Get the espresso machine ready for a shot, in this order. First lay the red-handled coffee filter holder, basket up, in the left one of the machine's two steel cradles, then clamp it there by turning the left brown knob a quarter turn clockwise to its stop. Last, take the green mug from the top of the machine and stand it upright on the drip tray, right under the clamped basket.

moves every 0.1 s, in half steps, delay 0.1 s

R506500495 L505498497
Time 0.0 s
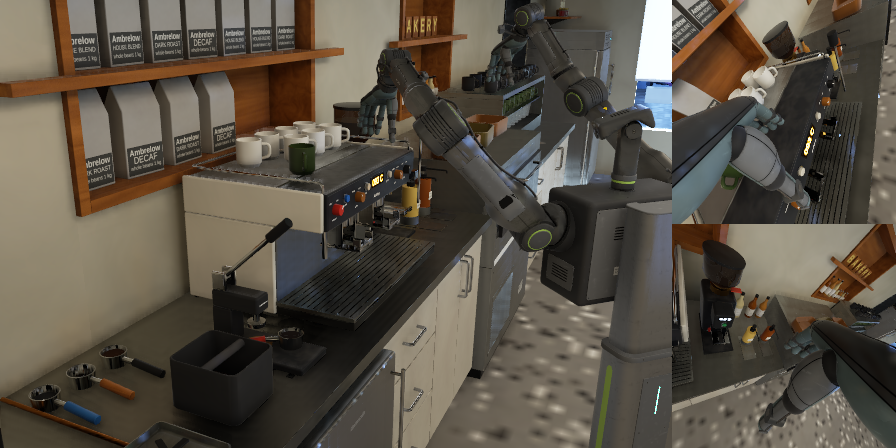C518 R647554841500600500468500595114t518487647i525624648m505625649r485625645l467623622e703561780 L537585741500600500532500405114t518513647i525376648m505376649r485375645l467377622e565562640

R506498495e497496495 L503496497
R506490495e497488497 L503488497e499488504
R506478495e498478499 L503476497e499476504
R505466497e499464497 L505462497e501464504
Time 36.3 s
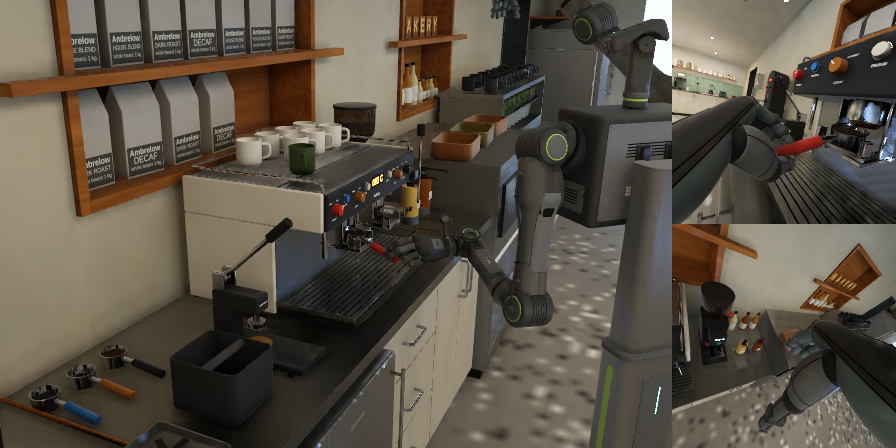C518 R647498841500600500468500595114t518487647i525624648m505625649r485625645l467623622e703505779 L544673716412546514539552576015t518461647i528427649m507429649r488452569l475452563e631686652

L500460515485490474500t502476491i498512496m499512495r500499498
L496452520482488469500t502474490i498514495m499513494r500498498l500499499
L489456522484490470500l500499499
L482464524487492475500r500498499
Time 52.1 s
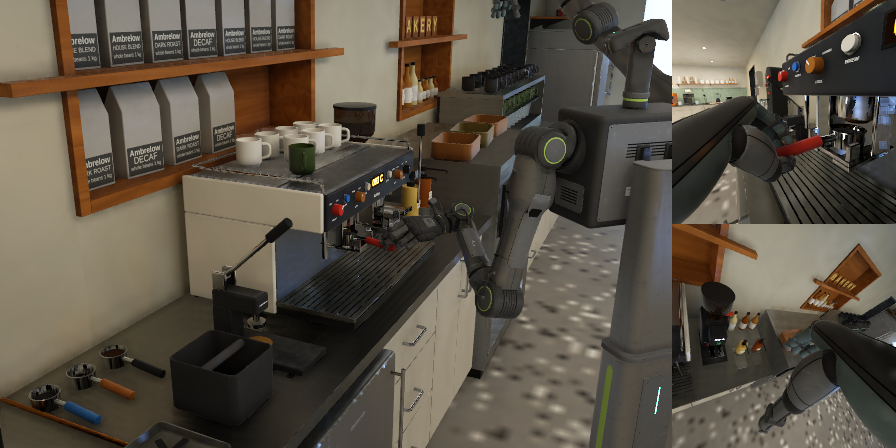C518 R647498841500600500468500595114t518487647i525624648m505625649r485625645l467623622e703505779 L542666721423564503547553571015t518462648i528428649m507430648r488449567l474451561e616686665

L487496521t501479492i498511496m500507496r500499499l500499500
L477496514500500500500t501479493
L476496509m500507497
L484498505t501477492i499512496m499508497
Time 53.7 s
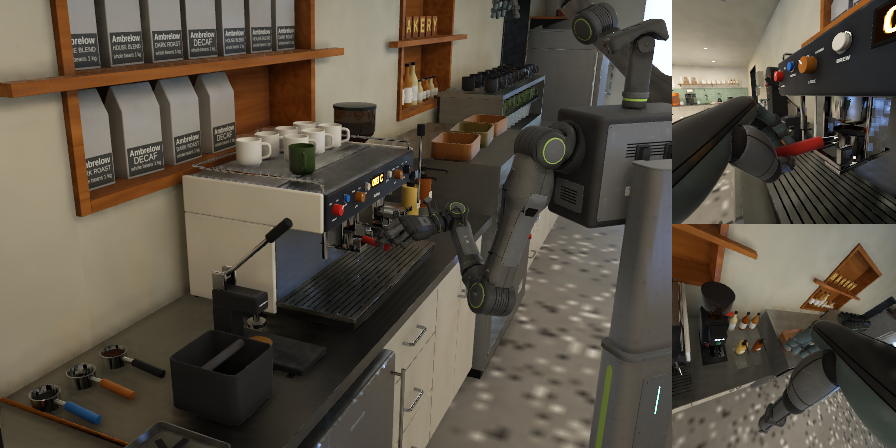C518 R647498841500600500468500595114t518487647i525624648m505625649r485625645l467623622e703505779 L538666722423564502546553571015t517461647i528428649m507428649r488448566l473450561e610684665

L487498507t502479493i499512496
hold
hold
hold
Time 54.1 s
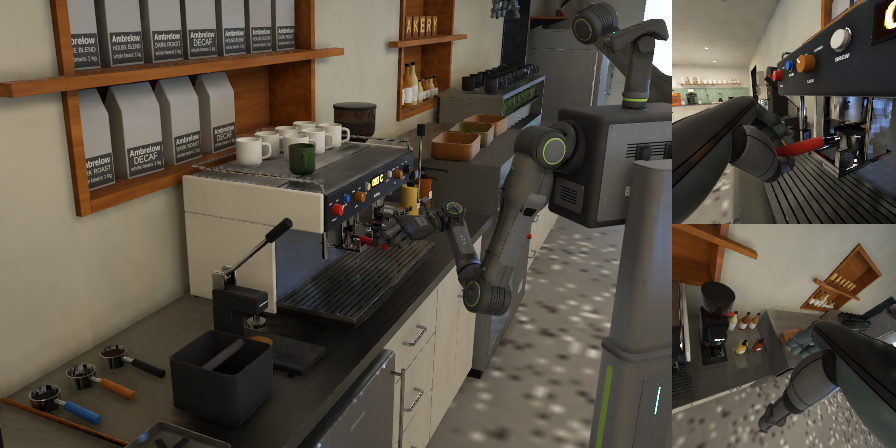C518 R647498841500600500468500595114t518487647i525624648m505625649r485625645l467623622e703505779 L536666723423564502546553572015t517461647i529428649m507428649r488448566l473450561e607684666

hold
L503500499
L502502501
L504504501
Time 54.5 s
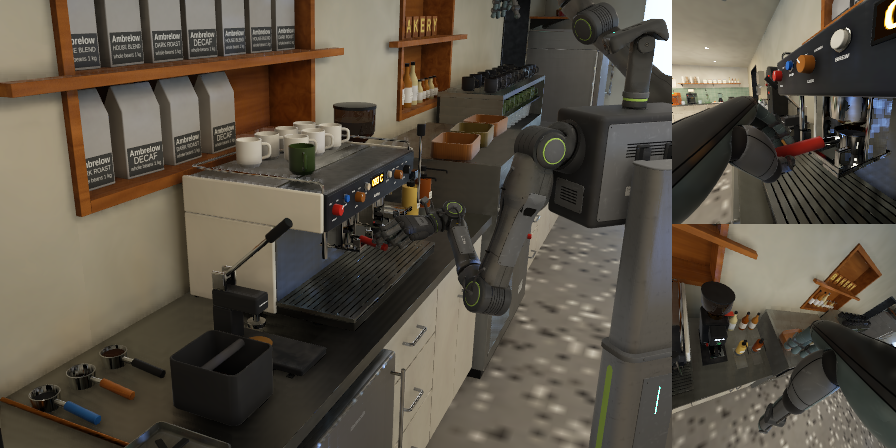C518 R647498841500600500468500595114t518487647i525624648m505625649r485625645l467623622e703505779 L536666723423564502546553572015t517461647i529428649m507428649r488448566l473450561e607684666

L504504501
L503504503
L503504505
Lt503479493m500510496
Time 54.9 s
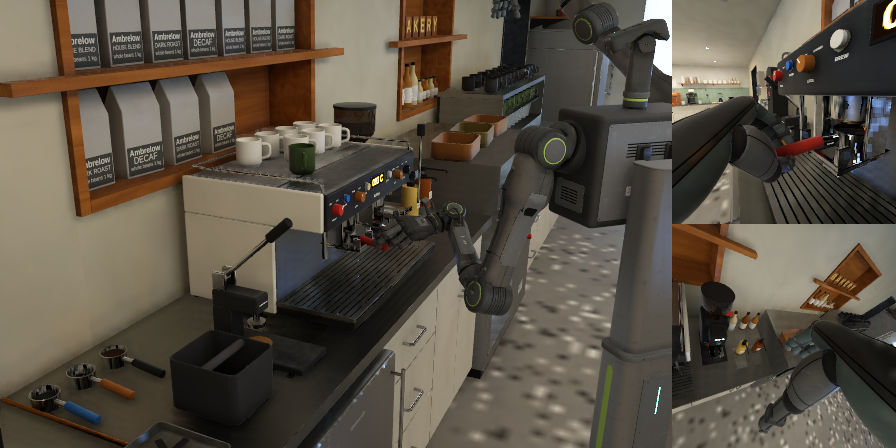C518 R647498841500600500468500595114t518487647i525624648m505625649r485625645l467623622e703505779 L536666723423564502545553572015t517461647i529428649m507428649r488448566l473450561e608684666

hold
hold
L501502503
L503502505
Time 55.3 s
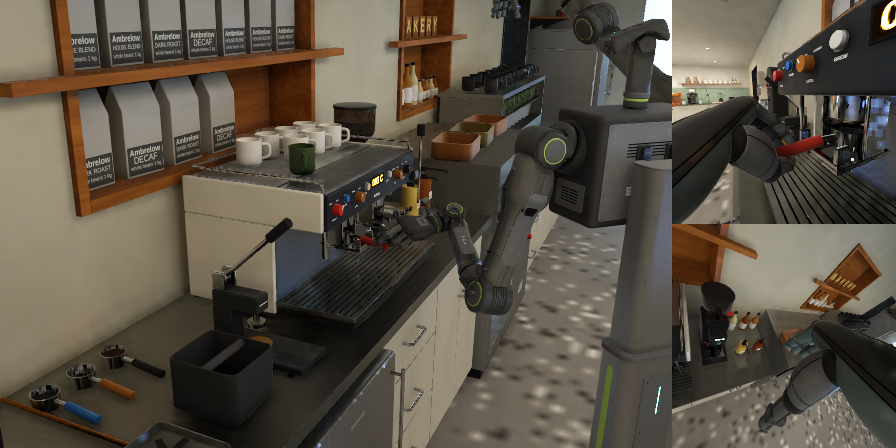C518 R648498841500600500468500595114t518487647i525624648m505625649r485625645l467623622e703505779 L537666723423564502545553572015t518461647i529428649m508429649r488448566l473450561e608684667

hold
L501500503
L500498500
L500496500
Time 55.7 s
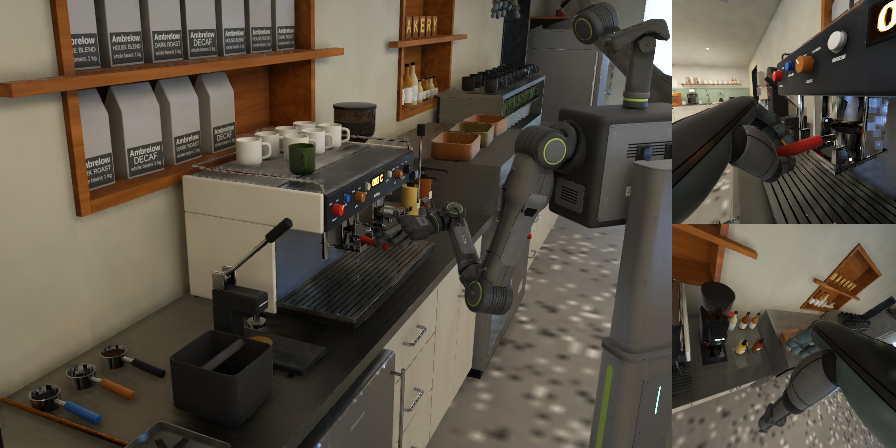C518 R647498841500600500468500595114t518487647i525624648m505625649r485625645l467623622e703505779 L537666724423564501545553572015t519461648i529428649m508429649r488448566l473450561e608684667

hold
hold
hold
L504502499
L504506499500498500500
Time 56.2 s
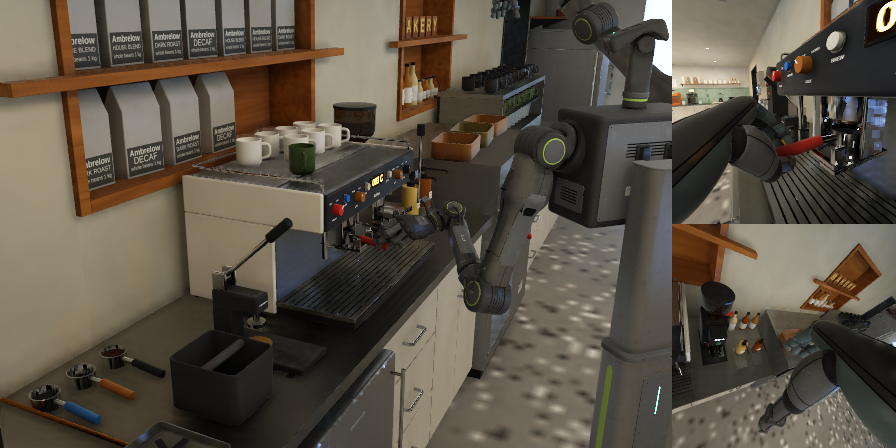C518 R647498841500600500468500595114t518487647i525624648m505625649r485625645l467623622e703505779 L536666724423564501545553572015t519461648i529428649m508429649r488448566l473450561e608684668

L504506501500494500500
L506504502500492500500
hold
L504500501
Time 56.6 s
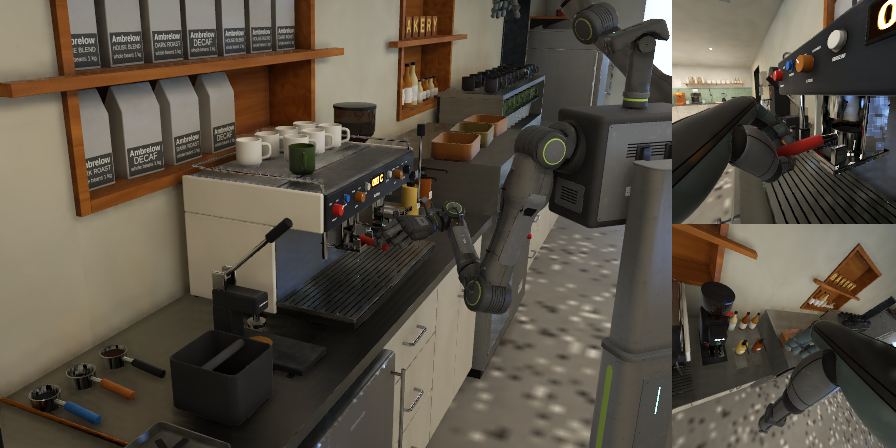C518 R647498841500600500468500595114t518487647i525624648m505625649r485625645l467623622e703505779 L537666724423563499543553573015t519461648i529428649m508429649r488448566l473450561e608684670

L503496499t500480493i497513495m499508496
L503494499
R506500495
Lt501478492m500509496
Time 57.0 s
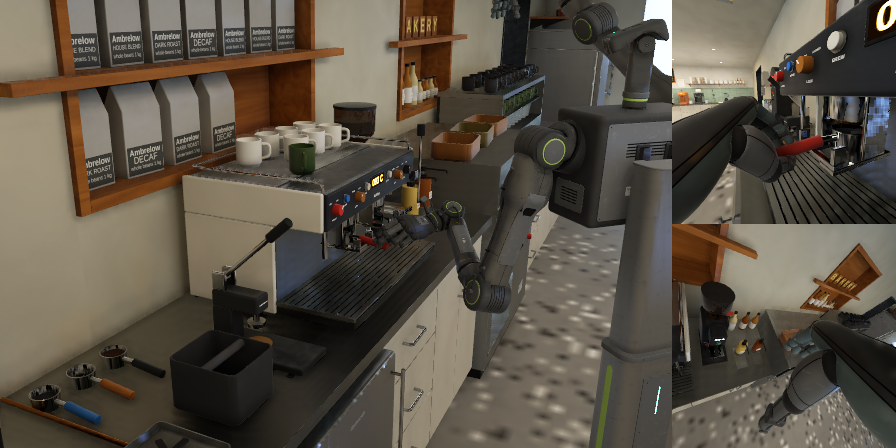C518 R647498841500600500468500595114t518487647i525624648m505625649r485625645l467623622e703505779 L537666724423564499542553574015t518461647i528428649m507429648r488448566l473450561e608684670

Lt501477492i498514495m500510496
hold
Li497514495
Lt501482494i498511496m499507497
Lt500494498i499504499m500503499
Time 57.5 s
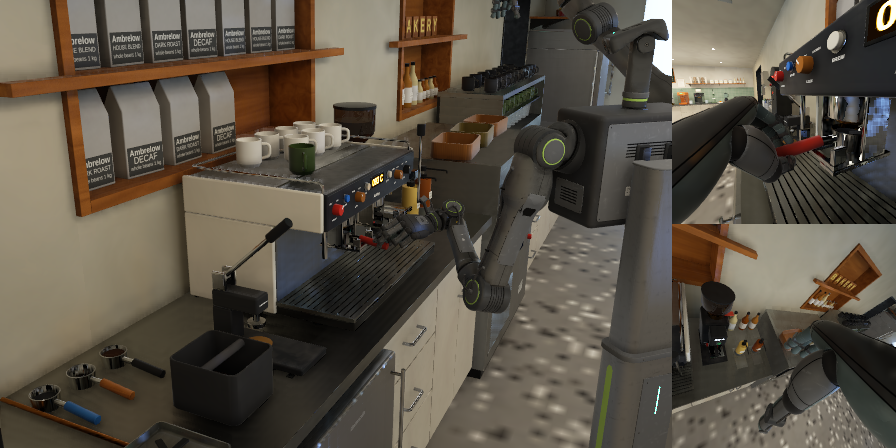C518 R647498841500600500468500595114t518487647i525624648m505625649r485625645l467623622e703505779 L537666725423564499542553574015t518461647i528428649m507429649r488448566l473450561e608684670

Lt500501500i501500500m501500500
Li500499500m500499500
hold
Lt500501500i500499500m500499500
Lt500503500i500497500m500497500
Lt499507500i500493500m500492500r500502503l501502502
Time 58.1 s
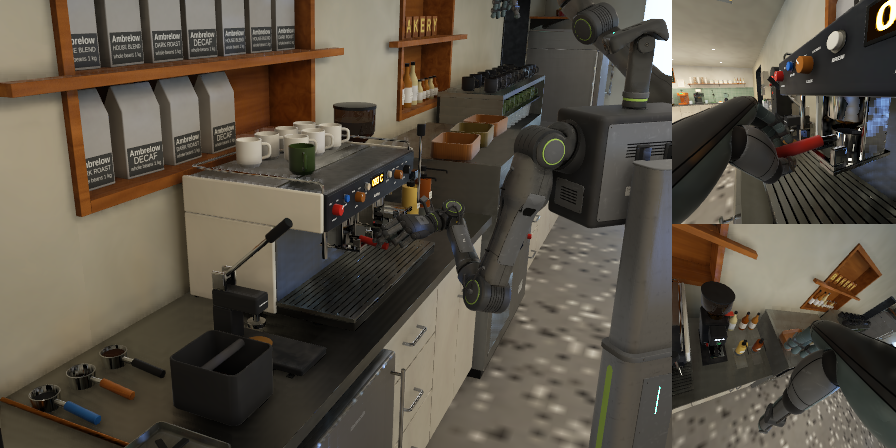C518 R647498841500600500468500595114t518487647i525624648m505625649r485625645l467623622e703505779 L537666725423564499543553573021t518464648i529425649m508426649r488448566l473450561e608684670

Lt500508500i499491500m500490500l500501503
Lt500506500m500493500r500502508l501502506
Li500497500r500500505l501501503
Lr500501503l502503504
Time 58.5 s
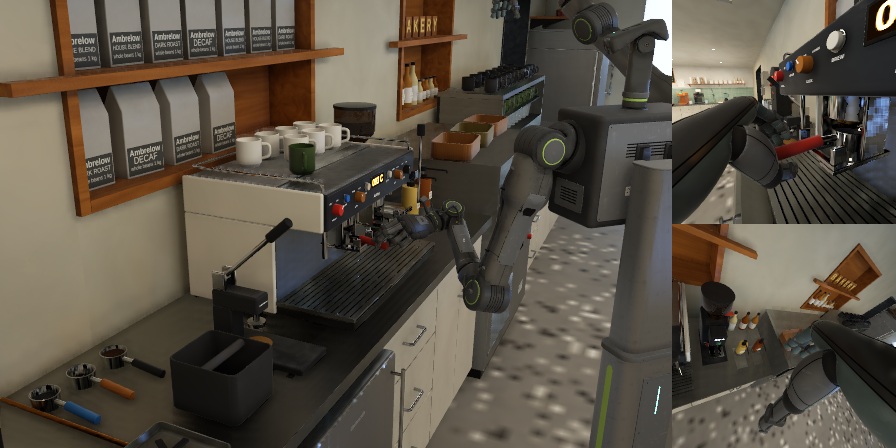C518 R647498841500600500468500595114t518487647i525624648m505625649r485625645l467623622e703505779 L537666725423564499543553573038t518472648i528416649m508417649r488451574l474452566e608684670

L504494499t500501500i500499500m500499500r500500502l501501505
L510476501505502504500t500502500m500498500r500500502
L515456505514506510500i500499500r500500502l500500502
L515440498524510518500t500503500i500497500m500497500r500500502l500500501
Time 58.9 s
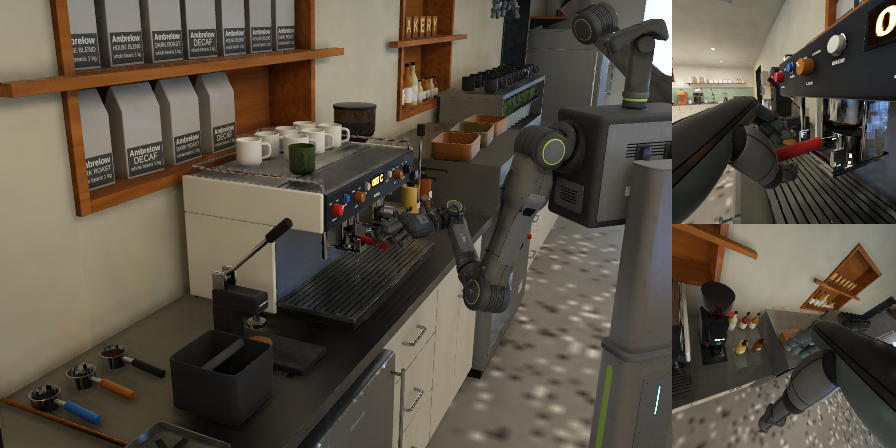C518 R647498841500600500468500595114t518487647i525624648m505625649r485625645l467623622e703505779 L538663725422562501542552574041t518474648i528415649m508415649r488451576l475454570e608684671

L510432488532516525500
L501426475541520531500r500501502
L495420469545522537500
L485420468551524539500
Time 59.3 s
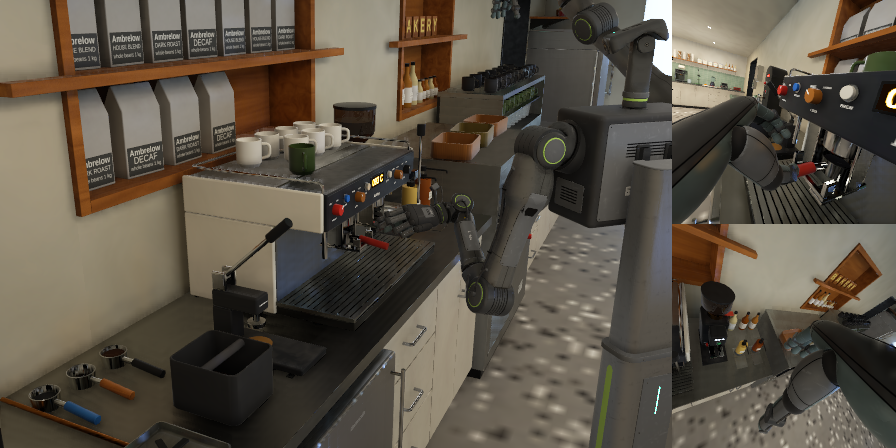C518 R647498841500600500468500595114t518487647i525624648m505625649r485625645l467623622e703505779 L538652724415549520543543580045t518476648i528412649m508413649r488452578l474454571e609684666

L478420470551524539500
L470426474549524538500
L465434479544520534500
L457448491535516528500
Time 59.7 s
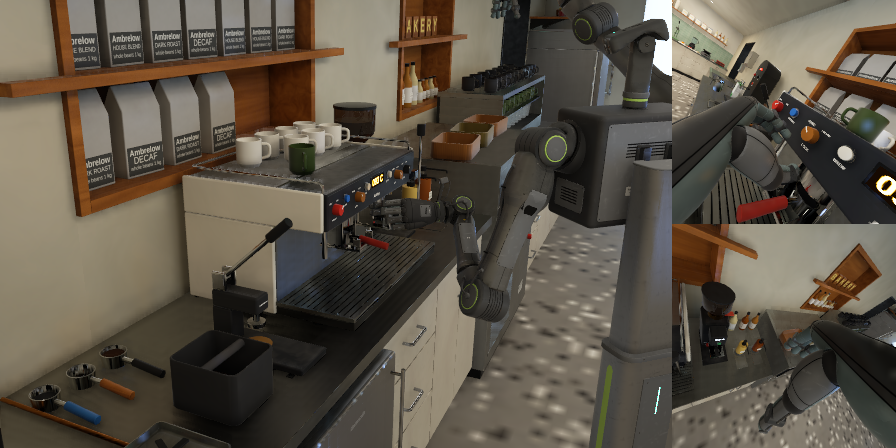C518 R647498841500600500468500595114t518487647i525624648m505625649r485625645l467623622e703505779 L532635720412515545547526584045t518476648i528412649m508413649r488452579l474454571e598677645

L451460502525512520500
L450474512515508511500
L458486514
L474494511
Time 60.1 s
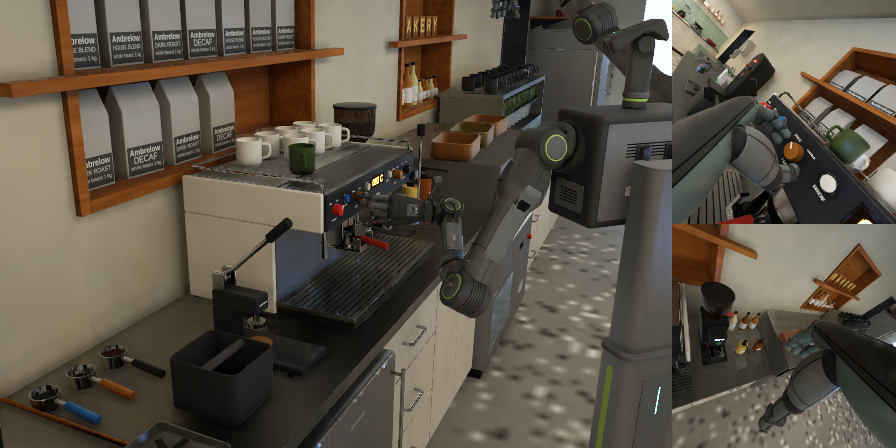C518 R647498841500600500468500595114t518487647i525624648m505625649r485625645l467623622e703505779 L523630721414502551550520584045t518476648i528412649m508413649r488452579l474454571e584669640

hold
hold
hold
hold
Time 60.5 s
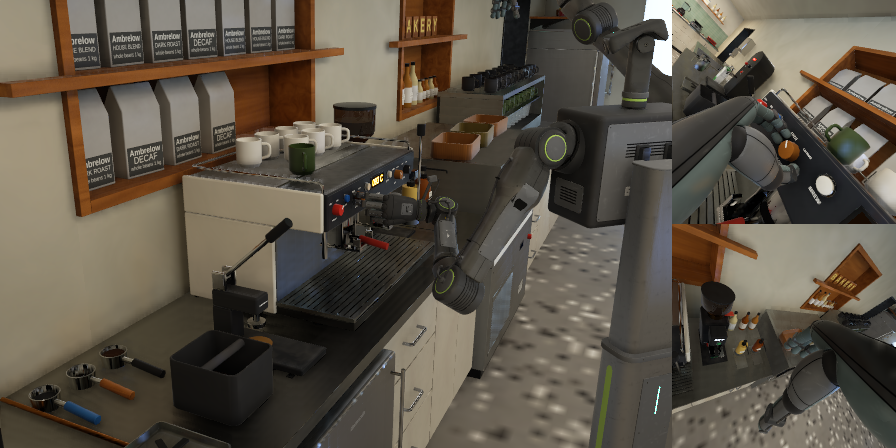C518 R647498841500600500468500595114t518487647i525624648m505625649r485625645l467623622e703505779 L522630722414502551550520584045t518476648i528412649m508413649r488452579l474454571e582668641

Lt500499500i500503500m500502500
Lt500495500i500506500m500505500
Li500506500
L503496499499500502500i500506500m500505500
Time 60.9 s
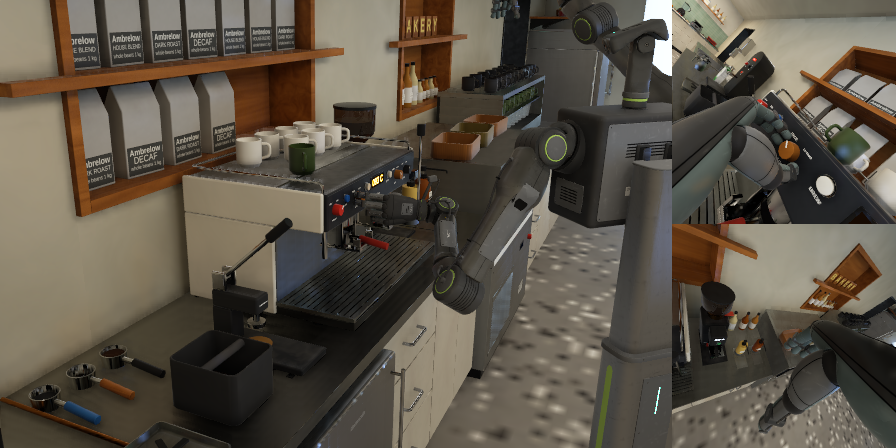C518 R647498841500600500468500595114t518487647i525624648m505625649r485625645l467623622e703505779 L522630722414502551550520584037t518472648i528418649m508417649r488452579l474454571e582668641

Lt500497500i500506500m500505500
Lt500497500i500506500m500505500
Lt500497500i500506500m500505500
Lt500497500i500501499m500505500
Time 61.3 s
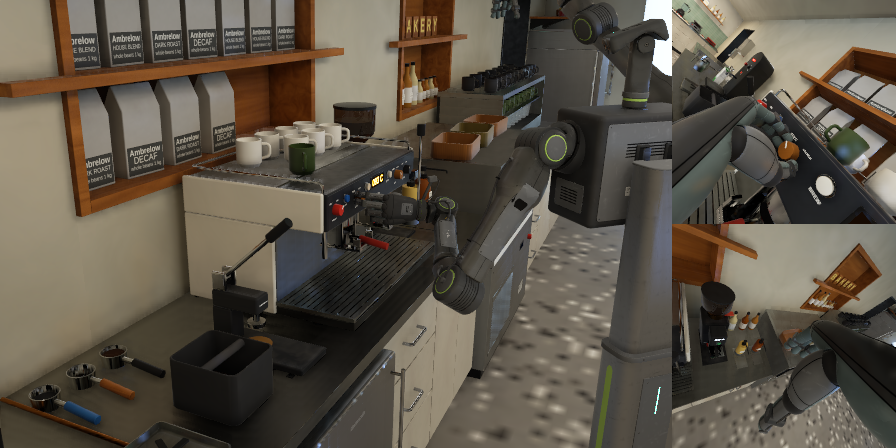C518 R647498841500600500468500595114t518487647i525624648m505625649r485625645l467623622e703505779 L521629722414501551550521584028t518469648i529423650m508423649r488452579l474454571e582668640

Lt500500501m500505500
Lt500501500m500502500
Lt501489497i499509498m499505497r500500499l500500499
Lt502477493i498514497m499510495r500500496l501500497
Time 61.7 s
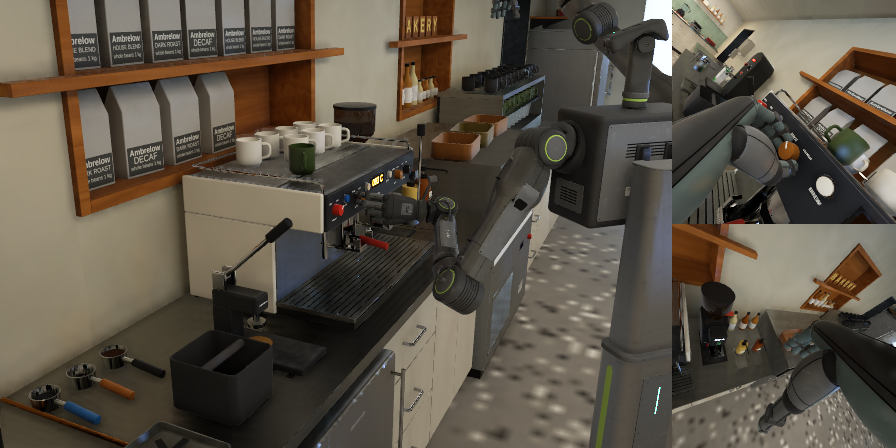C518 R647498841500600500468500595114t518487647i525624648m505625649r485625645l467623622e703505779 L521629722414501551550521584025t518468648i529424649m508425649r488452578l474454571e582668640

L504498499497500501500t502477493m499511495
L504498499488500505500i498513496r500500496l501499497
L504498499475500513500t502478493r500500497l501499497
L504498499458500521500t502475492i497515495m500512495r500500497l501499497
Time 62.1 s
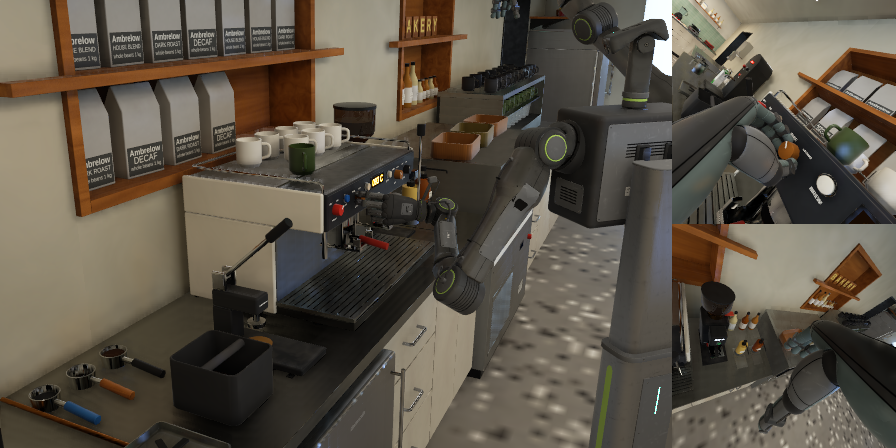C518 R647498841500600500468500595114t518487647i525624648m505625649r485625645l467623622e703505779 L521629722414502550549525583023t519466647i529425649m507427648r488452574l475453567e582668640

L504496499445500529500t501472490i497517494m500513494r500499497l500499497
L504496499436502532500t500469489i497518494m500514494r500499497l500500497
L504494499431502535500m500513494r500499497l500499497
L504494499428502536500t498469489r500499497
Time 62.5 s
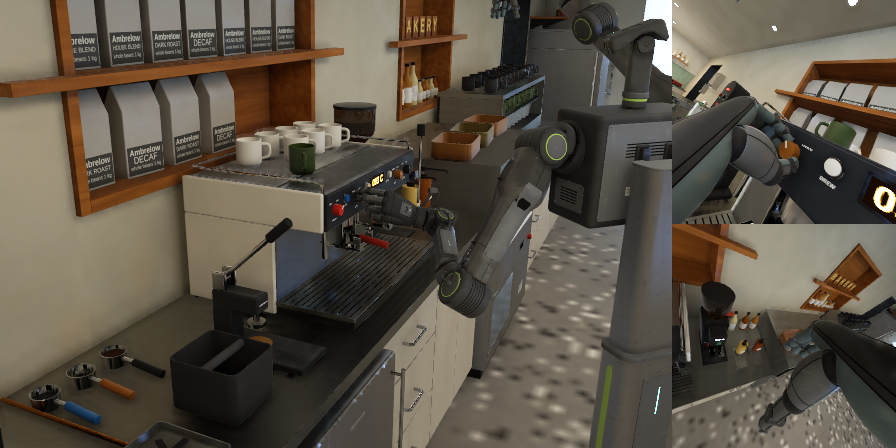C518 R647498841500600500468500595114t518487647i525624648m505625649r485625645l467623622e703505779 L521629722413505549541563566022t522466648i528425649m507427648r489451569l475452563e585666631

L504494499428502536500i497519494l500499498
L504496501428502536500
L504496501428502536500t496470489r499498499l500499499
L504496501428500536500
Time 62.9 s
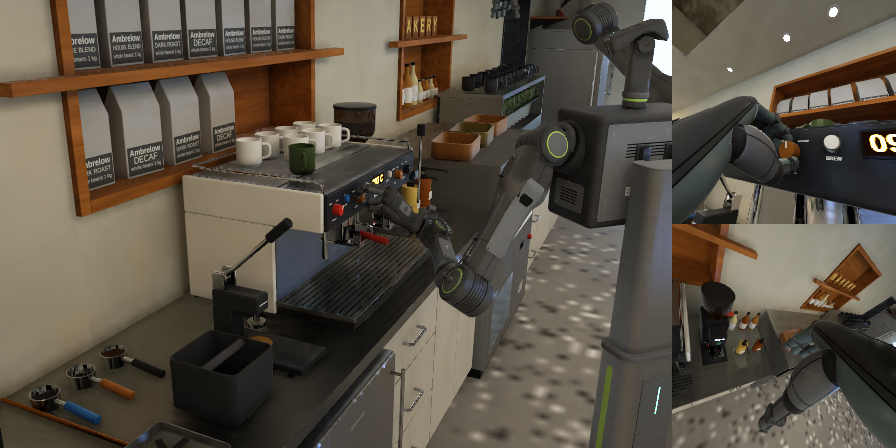C518 R647498841500600500468500595114t518487647i525624648m505625649r485625645l467623622e703505779 L521629722412506547523592531022t521466648i528425650m507427648r488450567l474451561e582658620

L504496501429500534500
L504496501431500533500
L504496499434502532500
L503498499441502528500
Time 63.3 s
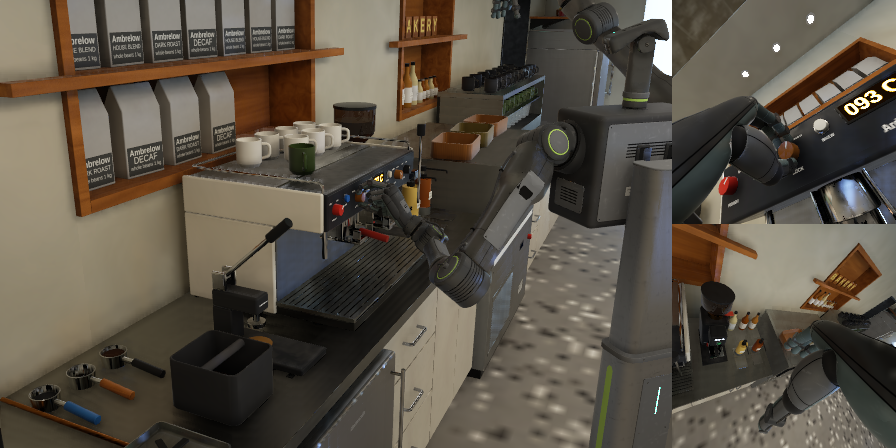C518 R647498841500600500468500595114t518487647i525624648m505625649r485625645l467623622e703505779 L522629722410506543502599490022t518466648i529426649m507427649r488449567l474450561e576645610

L503498499446502525500
L503498499456500522500
L503498499463500518500
L503498499476500509500
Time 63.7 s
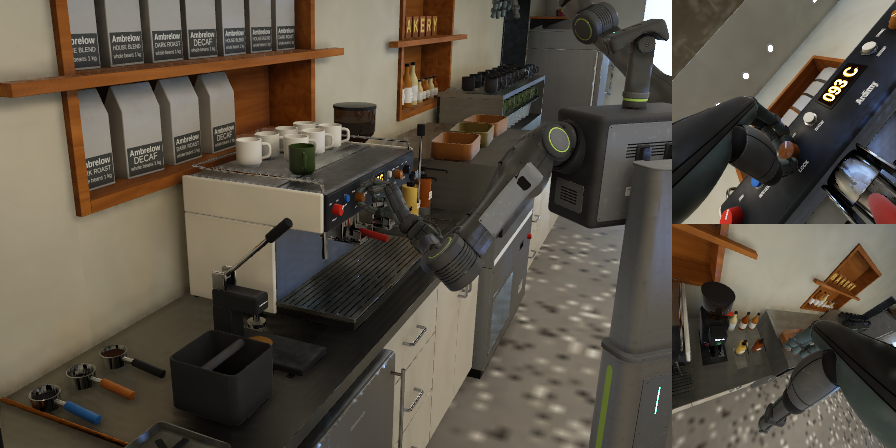C518 R647498841500600500468500595114t518487647i525624648m505625649r485625645l467623622e703505779 L522628722409506542489593465022t521466648i528425650m507427648r488449567l474450561e571635605

Lt495469489i497519493m500512495r500499499
hold
hold
Lt493470489
L503500499497500501500
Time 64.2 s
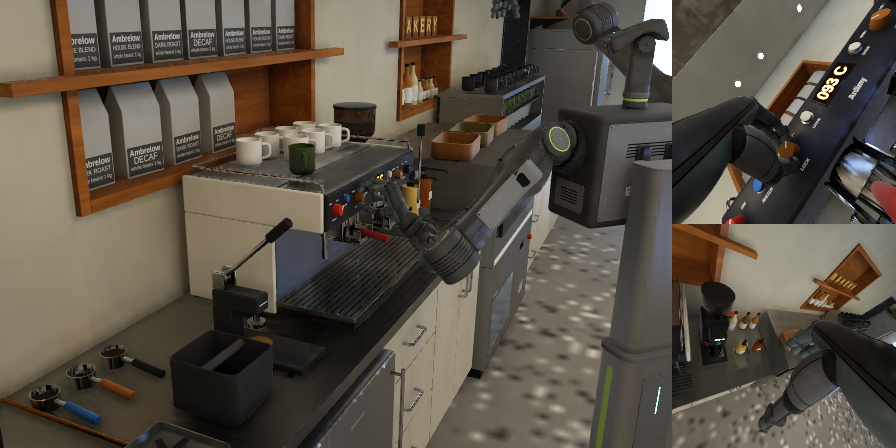C518 R647498841500600500468500595114t518487647i525624648m505625649r485625645l467623622e703505779 L522628722409506542487590458022t522466648i528425650m506428648r488448566l474450560e568630604

L503498499490500505500t492470488
L502498501481500509500
L502498501476500509500
L504498501476500509500t490470489
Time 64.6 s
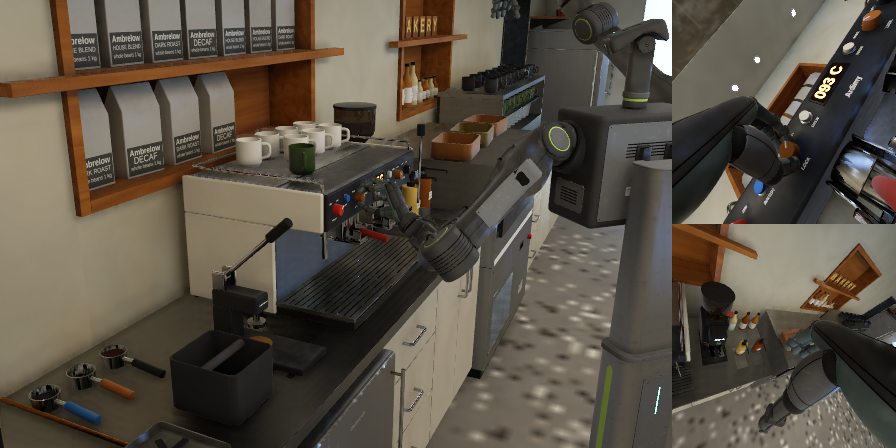C518 R647498841500600500468500595114t518487647i525624648m505625649r485625645l467623622e703505779 L521628722409505541484587453022t523466648i528424650m506428648r488448566l474450560e568628603

hold
Lt487470489m501510496
hold
L503500499496502501500t485469488
hold
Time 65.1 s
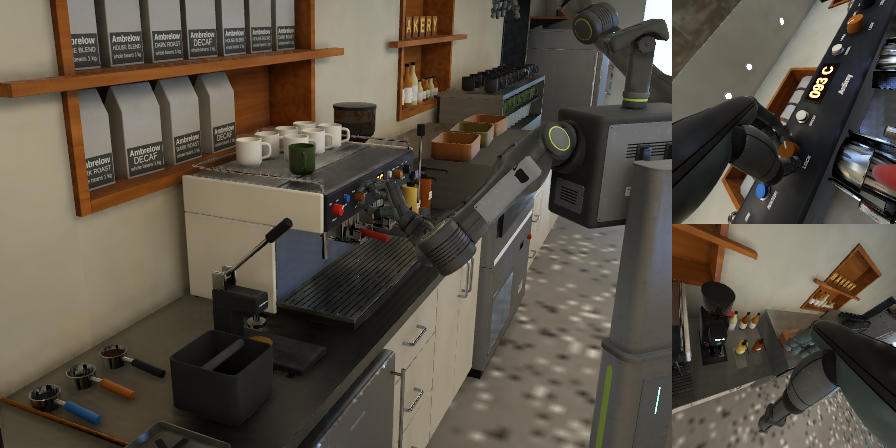C518 R647498841500600500468500595114t518487647i525624648m505625649r485625645l467623622e703505779 L522628722409505541481583447022t524466648i528424650m506428648r488448566l474450560e566624602

hold
Lt494477493i498515495m501508497
Lt502493499i499505499m500503499
Lt514505502i499500500m499499500
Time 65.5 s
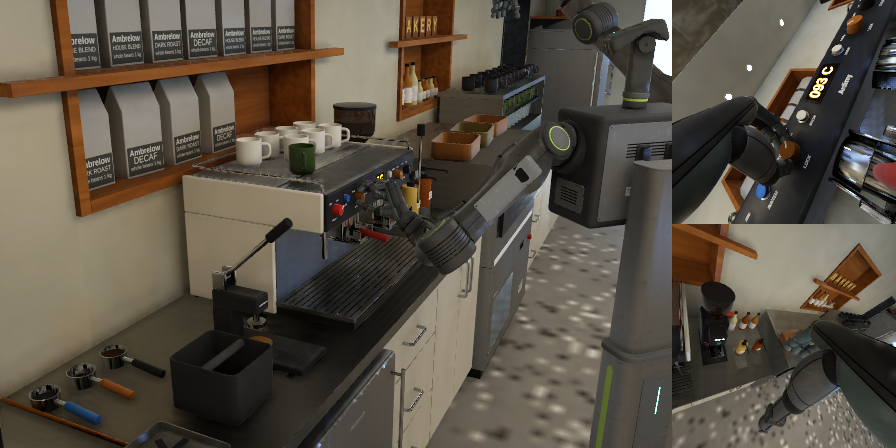C518 R647498841500600500468500595114t518487647i525624648m505625649r485625645l467623622e703505779 L522628722409505541480582447018t509462646i528424650m507428649r488448566l474450560e565623602

Li499500500
Lt510503501i500500499m500498500
Lt505501500
Lt503503500i500498500m500497500
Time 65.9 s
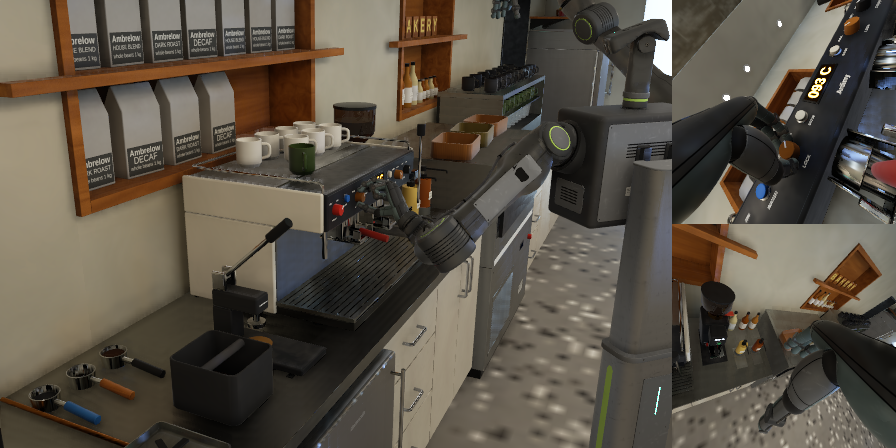C518 R647499841500600500468500595114t518487647i525624648m505625649r485625645l467623622e703505779 L522629722409506541480582446026t522468648i528421650m506426649r488448566l474450560e565622602

Lt500507500i500494500m500491500r500502503l500502502
Lt497508500i500490500m501486500r500503504l500501504
L503496499t496505500i500493499r500502508l501502507
Lt496501499i500498499m501496500r500500505
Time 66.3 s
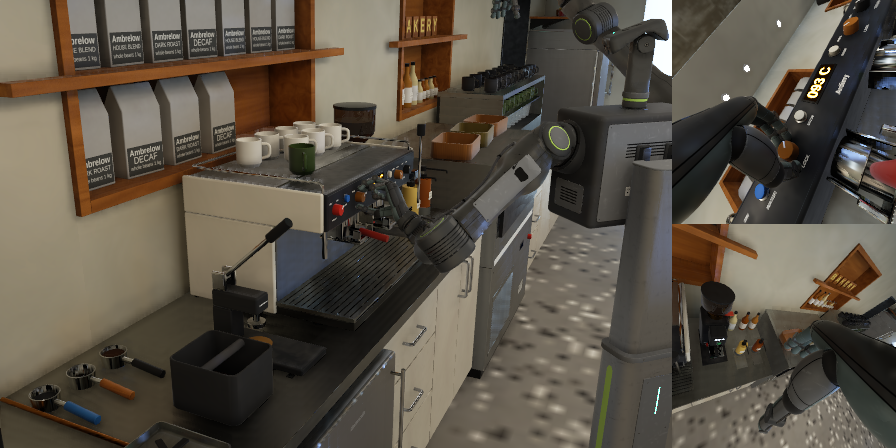C518 R647498841500600500468500595114t518487647i525624648m505625649r485625645l467623622e703505779 L521629722409506541481582445040t522474648i528415650m506417649r488451569l474452563e565622602

Lt497500500r500500503l500500503
L507496498t498501500i501499500m501500500r500500502l500500502
L519496491t499505500i501495500m501496500r500500502l500500502
L534496483t500502500i500498500m500498500r500500502
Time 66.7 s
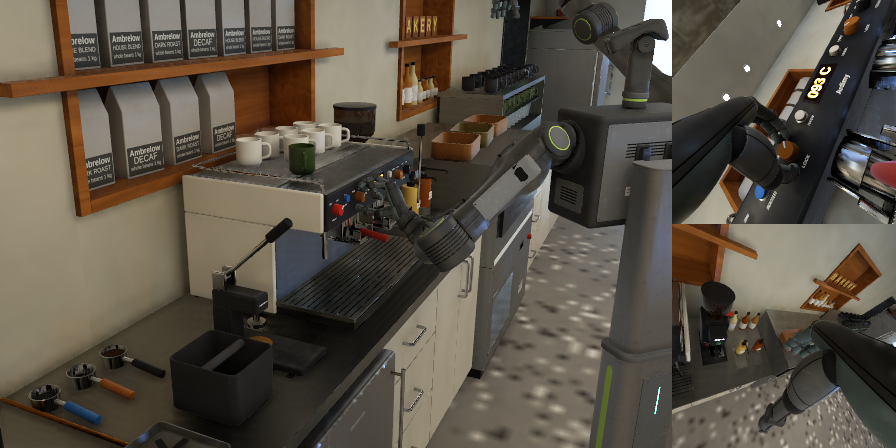C518 R647498841500600500468500595114t518487647i525624648m505625649r485625645l467623622e703505779 L522629722409506541481582446046t518476648i528412649m507412649r488451575l474453569e565622602

L543490478505500497500t500504500i500496500m500496500r500500502l501500501
L542480479513502493500t500506500i500494500m500494500
L527458487523508486500t500509500i500491500m500491500r500501502l501501501
L511438497536512480500t500511500i500490500m500489500
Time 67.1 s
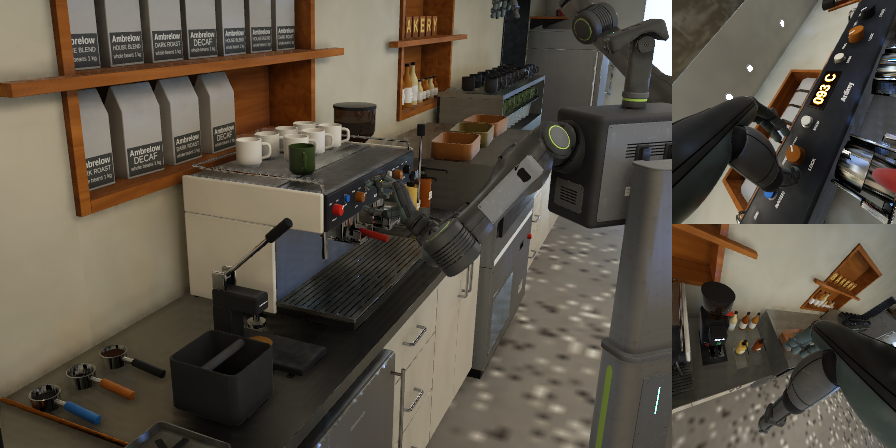C518 R647498841500600500468500595114t518487647i525624648m505625649r485625645l467623622e703505779 L527627719409506541482583448056t518481648i528407649m508407649r488451577l475453570e569624599

L499422504546516474500t500511500i500489500m500489500
L494414506551516470500t500511500i500489500m500489500
L494410506554514468500t500511500i500489500m500490500
L491410508556512467500t500511500i500490500m500490500
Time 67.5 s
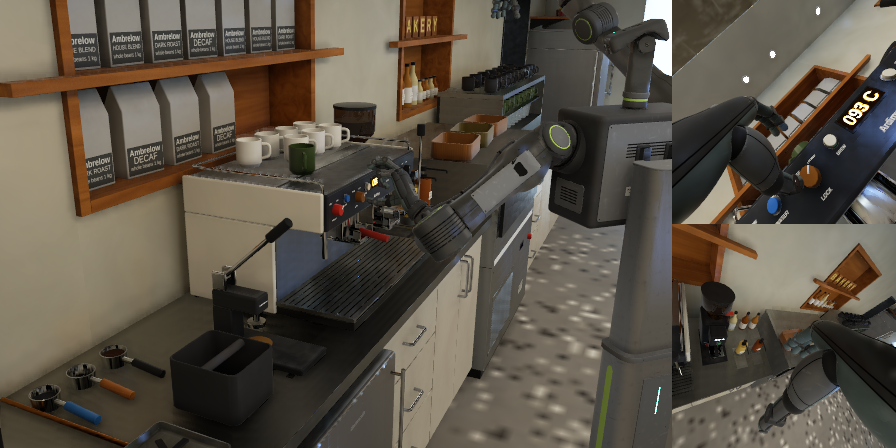C518 R647499841500600500468500595114t518487647i525624648m505625649r485625645l467623622e703505779 L528614720415509553494597475087t518497648i528391649m508391649r488452579l475454571e557610603

L486418510557508465500t500511500i500491500m500490500
L477426514555504463500t500510499m500489500
L466442517552498460500i499497501
L456454522549494457500i500498500
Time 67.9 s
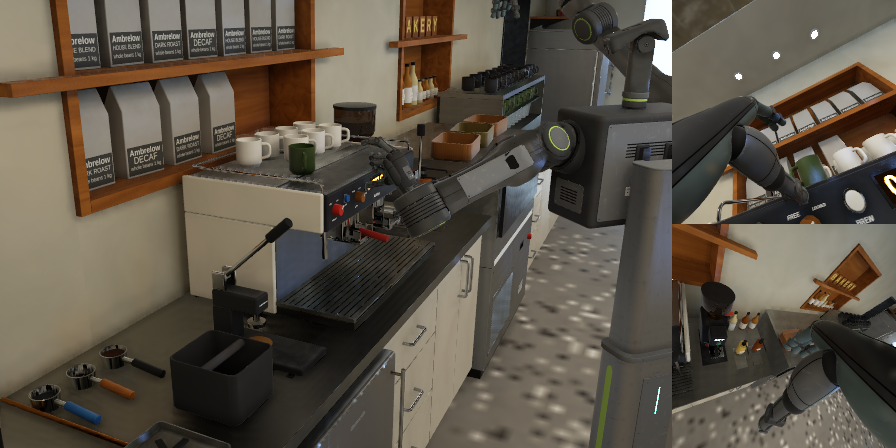C518 R647498841500600500468500595114t518487647i525624648m505625649r485625645l467623622e703505779 L525600723421508560516598508114t518511647i528380649m508377649r488452579l475454571e548603613

L446466525546490453500i500496499
L441472528543486450500
L439478527541484448500
L439480529541484448500
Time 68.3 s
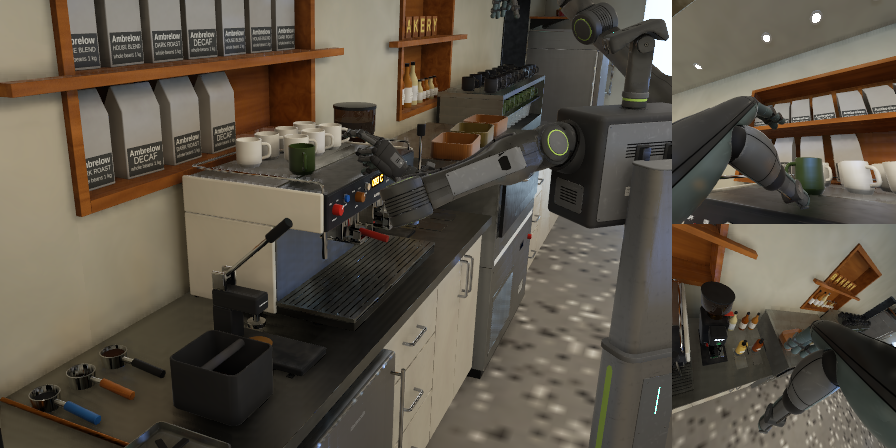C518 R647498841500600500468500595114t518487647i525624648m505625649r485625645l467623622e703505779 L515595727421515559542584535114t518512647i528376648m508376649r488452579l475454571e541602626

L437480529541484448500
L437480529539484449500
L437478527539484449500
L438480525539484449500
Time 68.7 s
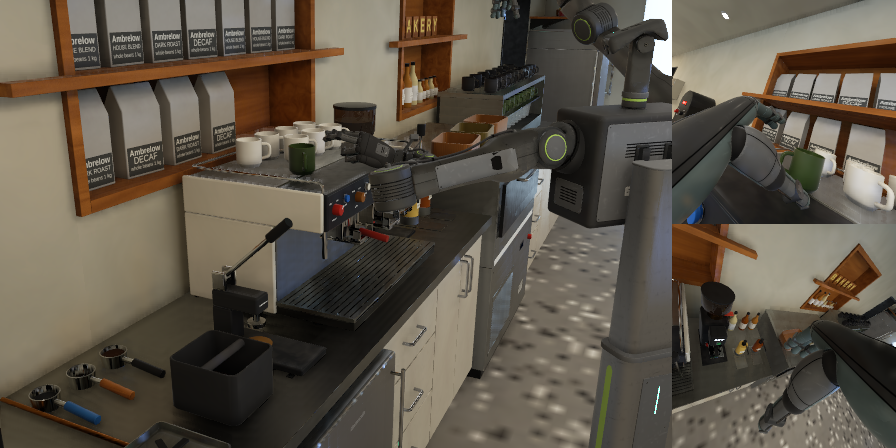C518 R647498841500600500468500595114t518487647i525624648m505625649r485625645l467623622e703505779 L503593733422526557560556557114t518512647i528376648m508376649r488452579l475454571e535594639

L441480522538486451500
L448482519533488456500
L460484515526490464500
L472486510518492474500
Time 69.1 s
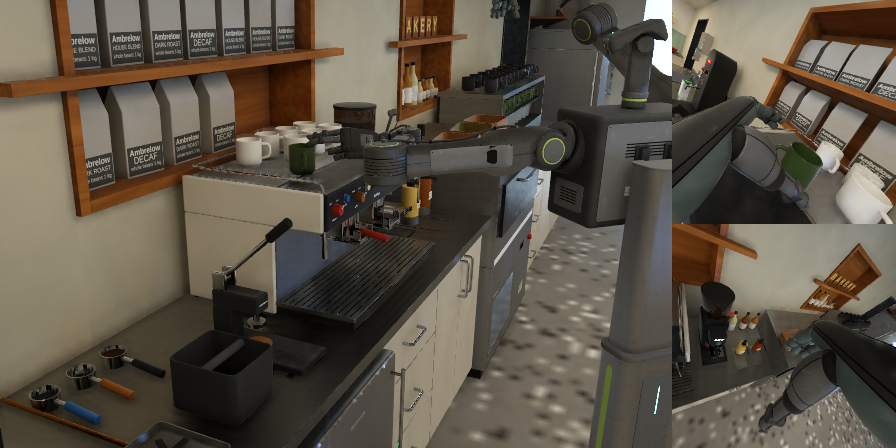C518 R647498841500600500468500595114t518487647i525624648m505625649r485625645l467623622e703505779 L494591737426533558566527570114t518512647i528376648m508376649r488452579l475454571e532583644

L484490504511496485500
hold
hold
hold
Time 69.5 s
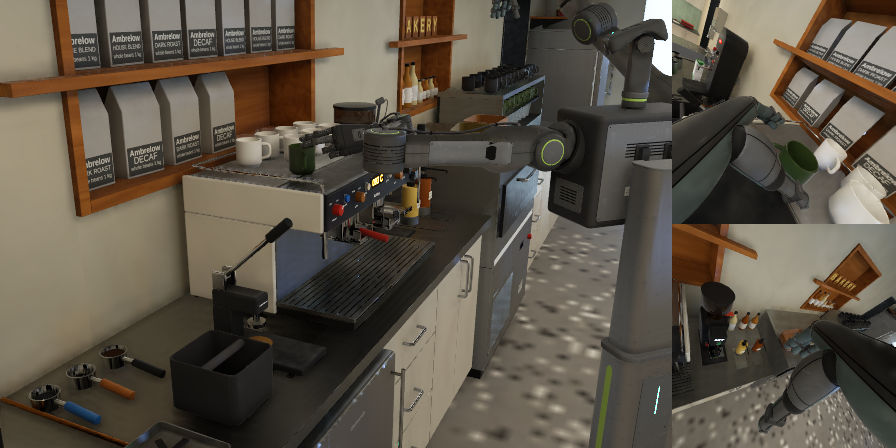C518 R647498841500600500468500595114t518487647i525624648m505625649r485625645l467623622e703505779 L490590739428537558566513574114t518512647i528376648m508376649r488452579l475454571e532577646

hold
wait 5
Li499500500r500501506l500500501
Li498500500m499500500r499499528l501503517
Li497500500m498500500r497469558l499489545
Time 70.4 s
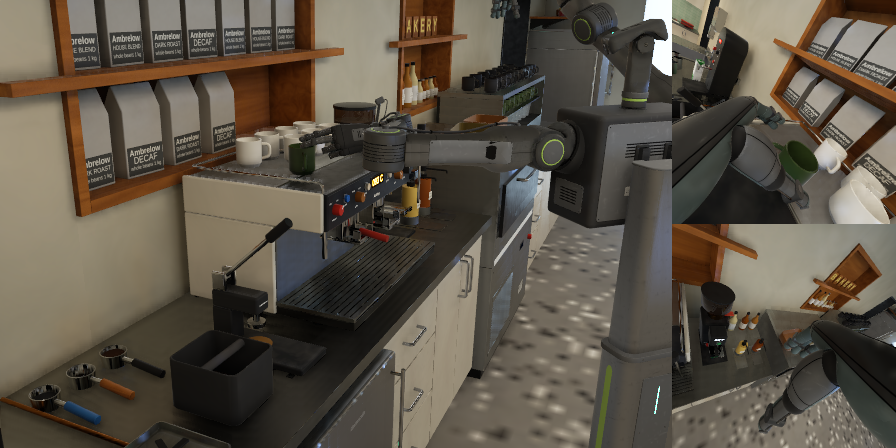C518 R647498841500600500468500595114t518487647i525624648m505625649r485625645l467623622e703505779 L490590739428537558566513574114t518512647i528376648m508376649r488453583l475454572e532577646

Lm497500500r497429556l493451555
Lr498433532l491427531
Lr500457505l492440503
Lr500483498l499474494
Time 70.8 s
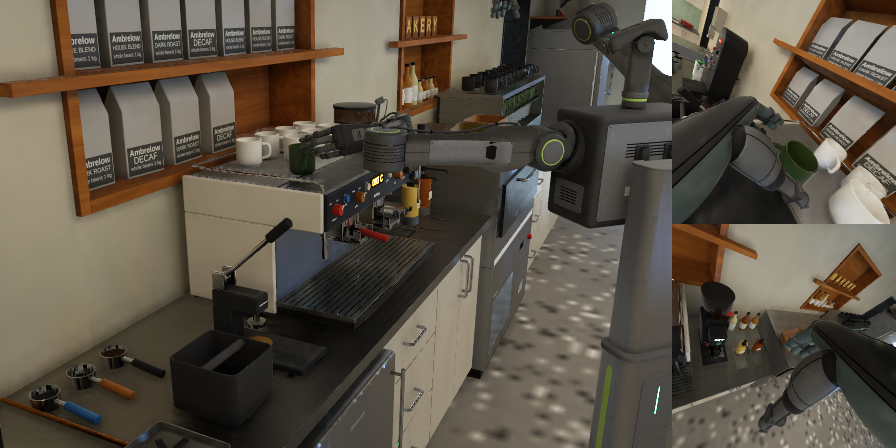C518 R647498841500600500468500595114t518487647i525624648m505625649r485625645l467623622e703505779 L490590739428537558566513574114t518513647i525376648m505376649r485386646l468395629e532577646

Ll501493497
L501500498499502504500t500497501i500506501m500503500r500503499l501499500
L492512500499506510500t500495501m500505500r500505500
L477526506499512518500m500505500
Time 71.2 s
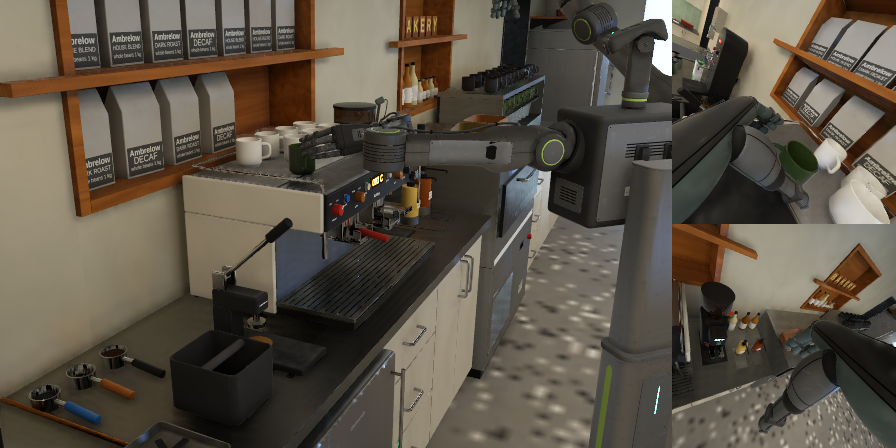C518 R647498841500600500468500595114t518487647i525624648m505625649r485625645l467623622e703505779 L490590739428537559566513574114t518512647i525378649m504376649r485377645l467380624e532577646

L466538508501516525500t500494501i500503500m500501500
L460542513501516525500t500499500i500499500m500501500
L461540519500512521500t500501500i500499500
L463532524500508515500
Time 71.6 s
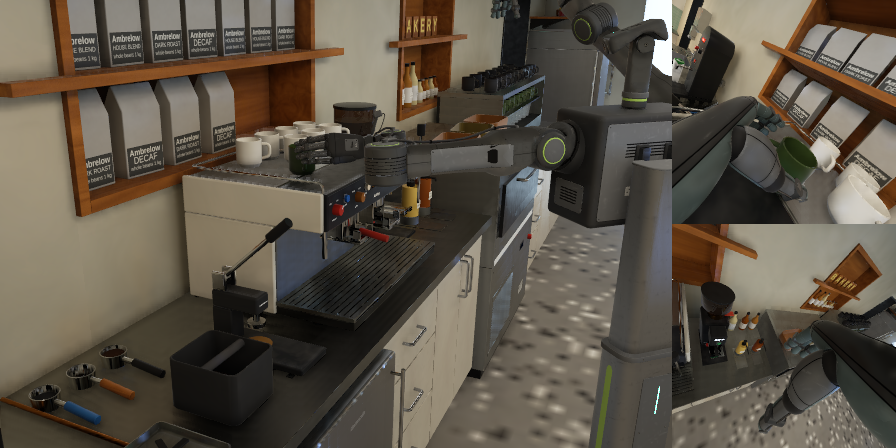C518 R647498841500600500468500595114t518487647i525624648m505625649r485625645l467623622e703505779 L484596741429529564570522568106t518505648i525383649m504380649r485380645l467381624e533587642

L469522526
L479514521501502504500
L490504512
hold
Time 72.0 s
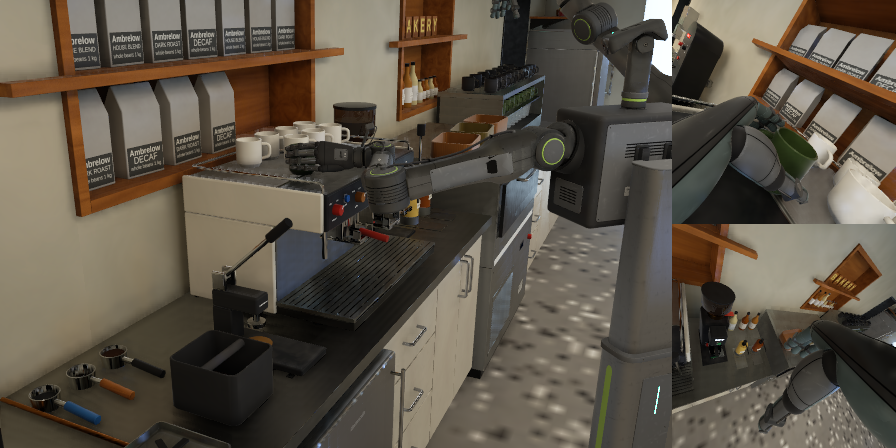C518 R647498841500600500468500595114t518487647i525624648m505625649r485625645l467623622e703505779 L477601746430525567571527565108t518508648i525381649m504381649r485380645l467381624e535602644

hold
Lt500497500i500503500m500504500r500503500l500503501
Lt500494500i500507500m500507500r500507500l500505503
Lt500491500i500509500m500510500r500510500l500507503
